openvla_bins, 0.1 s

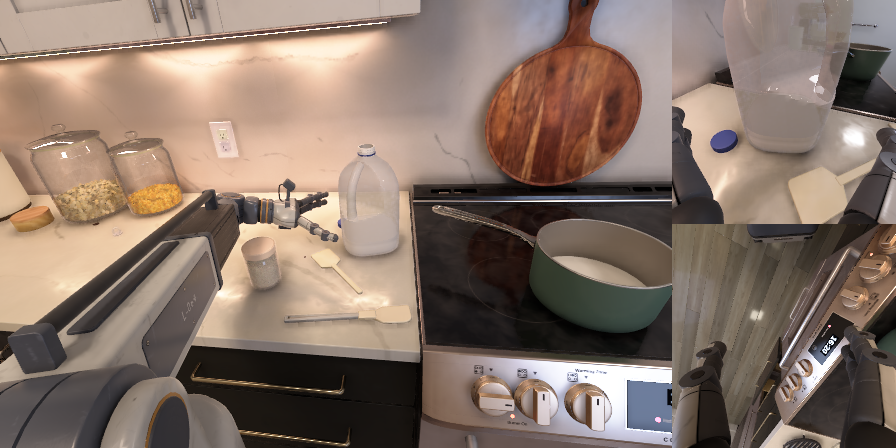R 455 177 260, 8 86 50, -34 -45 83, 126, tips 0 -75 146, 12 74 147, -12 74 147. L -5 -19 821, 98 7 20, 14 49 -86, 126, tips 0 101 126, 12 -102 129, -12 -102 129. Camera 483, -8 -86 -51

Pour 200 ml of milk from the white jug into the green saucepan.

128 128 128 128 128 128 255 128 128 128 128 128 128 128 128 128 132 128 129 128 129 127 255 128 126 130 128 131 130 128 131 130
